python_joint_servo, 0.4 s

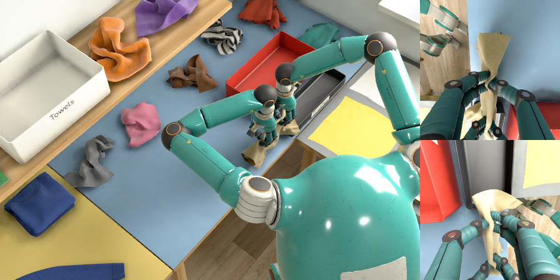R joints 150 32 -123 94 -52 54 34, 484 16 88, 0 0 -100, -82 -57 0, 0, tips 0 -8 144, 12 6 145, -12 6 145. L joints 99 57 -60 121 -92 97 120, 423 105 84, 1 0 -100, 82 57 0, 0, tips 0 5 144, 12 -8 146, -12 -7 145. Torso joints 365. Base. Camera -578 480 1614, 56 -11 -82, -24 -97 -4
right.servo_j([2.609, 0.556, -2.140, 1.635, -0.904, 0.942, 0.594])
right.gripper.move(0.000)
right.move_thumb(0.000, -0.008, 0.144)
right.move_index(0.012, 0.006, 0.145)
right.move_middle(-0.012, 0.006, 0.145)
left.servo_j([1.721, 0.992, -1.049, 2.118, -1.612, 1.693, 2.100])
left.gripper.move(0.000)
left.move_thumb(0.000, 0.005, 0.144)
left.move_index(0.012, -0.008, 0.146)
left.move_middle(-0.012, -0.007, 0.145)
torso.move(0.365)
base.move(0.000, 0.000, 0.000)

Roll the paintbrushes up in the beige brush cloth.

right.servo_j([2.643, 0.558, -2.121, 1.653, -0.883, 0.955, 0.670])
right.move_thumb(0.000, 0.000, 0.139)
right.move_index(0.012, 0.000, 0.142)
right.move_middle(-0.012, 0.000, 0.142)
left.servo_j([1.735, 1.037, -1.017, 2.142, -1.566, 1.710, 2.040])
left.move_thumb(0.000, -0.003, 0.139)
left.move_index(0.012, 0.000, 0.143)
left.move_middle(-0.012, -0.001, 0.142)
base.move(0.000, 0.000, 0.001)
